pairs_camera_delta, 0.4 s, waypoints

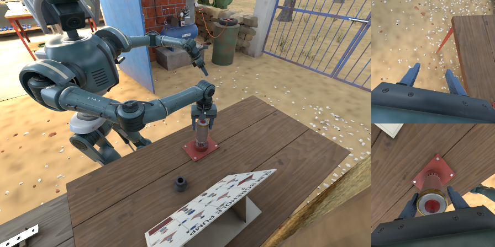R 80 16 810, 1 73 68, -100 5 -4, 69. L 129 -353 1143, 50 55 67, 23 66 -71, 64. Base. Camera 725, -1 -73 -69

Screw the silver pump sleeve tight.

R: position x=+0 y=+1 z=+0 rotation rx=-0.6 ry=-36.1 rz=-33.5 | base forward=+0 left=+0 turn_left=+0.0
